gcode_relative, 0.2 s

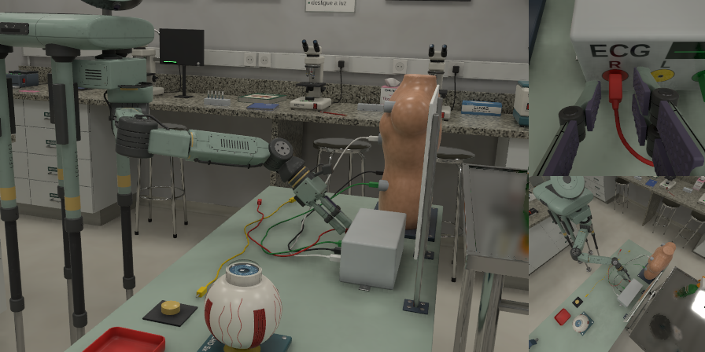R 909 -99 816, 76 0 -65, 0 -100 0, 29. Base. Camera 1152 -1490 1294, -31 92 -25, 95 32 3

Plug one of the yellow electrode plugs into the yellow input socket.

G91 G1 X-21.1 Y-4.6 Z14.9 A0.0 B0.0 C-0.8 S29.7
